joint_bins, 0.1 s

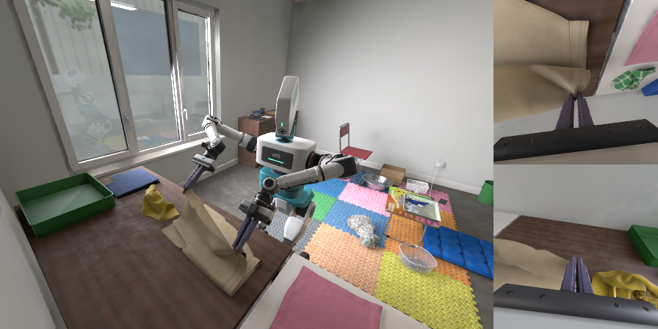R joints 129 44 -121 112 -120 58 -100, 621 -201 974, 82 0 -58, 0 -100 0, 3. L joints 118 31 -123 94 -121 50 -98, 688 172 898, 78 1 -63, -1 100 0, 9. Torso joints 206. Base. Camera 1122 527 1478, -73 -55 -41, -62 79 3

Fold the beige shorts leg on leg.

127 131 127 137 121 131 135 0 127 131 127 136 117 131 138 10 128 128 128 128
